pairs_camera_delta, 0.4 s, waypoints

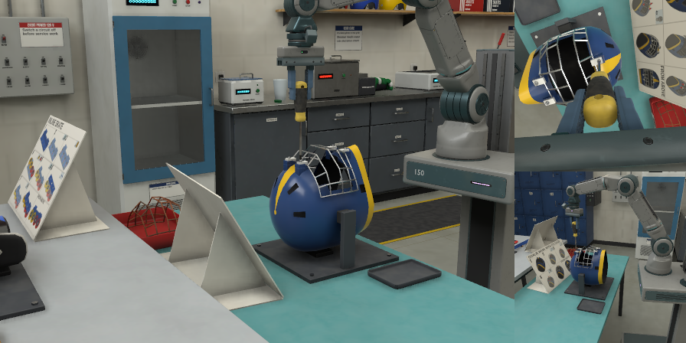R 109 -195 1482, 1 98 21, -95 7 -30, 31. Base. Camera 1331, -1 -98 -22

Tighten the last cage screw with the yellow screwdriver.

position x=+1 y=+4 z=+3 rotation rx=+0.7 ry=+52.3 rz=+11.4 grip=-10 | base forward=+0 left=+0 turn_left=+0.0
